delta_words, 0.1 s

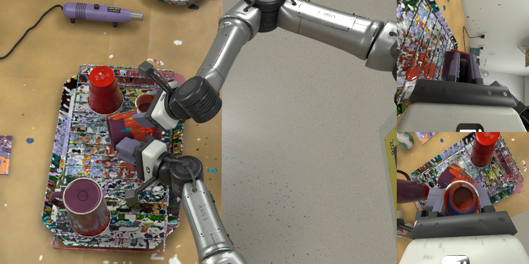R -29 1053 584, -62 74 25, 37 0 93, 49. L -75 1117 514, -82 29 50, -9 -92 38, 16. Camera 1275, 7 89 45, 100 -8 0

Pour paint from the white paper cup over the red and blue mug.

R away 1 tipaway 0 close 2 L up 1 tipaway 1 close 15
